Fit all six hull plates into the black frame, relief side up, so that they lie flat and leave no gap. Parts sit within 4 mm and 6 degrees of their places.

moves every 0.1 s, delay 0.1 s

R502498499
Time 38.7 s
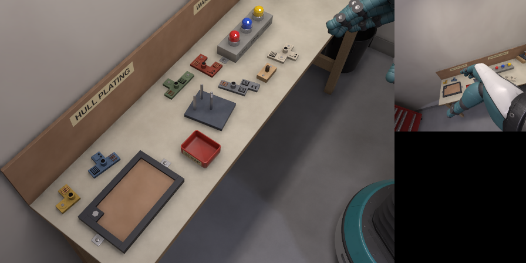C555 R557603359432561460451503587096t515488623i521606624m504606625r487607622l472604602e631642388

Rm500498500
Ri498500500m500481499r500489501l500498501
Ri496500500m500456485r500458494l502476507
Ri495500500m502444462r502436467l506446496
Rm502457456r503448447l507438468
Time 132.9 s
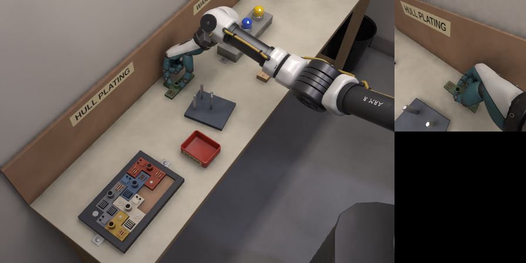C555 R483727453486589458405499531011t515528624i515565626m506544574r490541566l479539560e568681409

Rt500499500i500495500
Ri500494500
Ri501494500
Ri501494500
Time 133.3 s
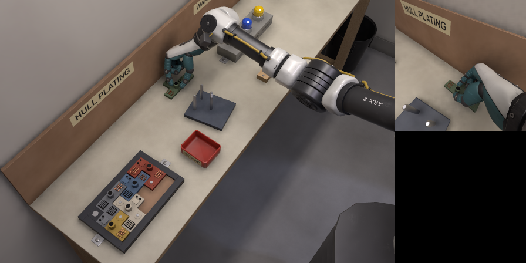C555 R484728453486589458405500531009t515528624i516560626m506544574r490541566l479539560e568681408

Ri501494500
Ri501494499
Rt500505499i500496498r500500499
Rt501510498i501493497m500500497r500500497l500501498
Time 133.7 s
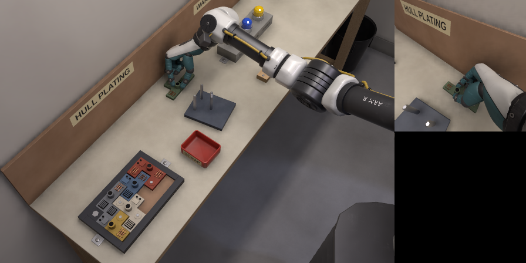C555 R483728453486589458405500531008t515526625i517554626m506544574r490541566l479539560e568681409

Rt501514497i501492497l501500497
Rt501512498m500500497r500500497
Ri502490496m500500497r500500497l501500497
Ri502488496m500500497
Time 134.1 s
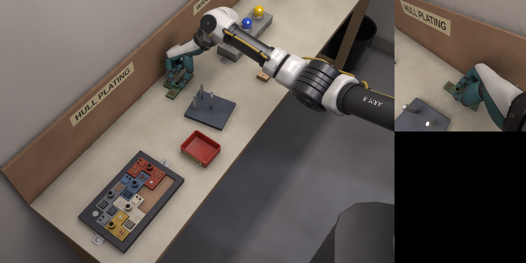C555 R484728453486589458405500531005t515530624i516556626m506544571r490541563l479539557e568681409

Rm500500497r500500497l500500498
Rt502510497i502489496m500500497r500500497l500500498
R502490497
R502476496m500500497r500501497l500501498
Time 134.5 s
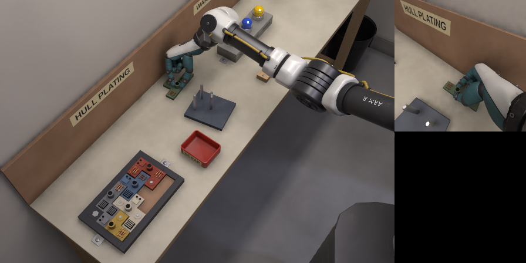C555 R484728453486589458405500531005t515529625i517555626m506544567r491540560l479539554e568681409

R503460491
R504448482i501490496m500500497l500501498
R505446471r499501498
R505450461500501500500
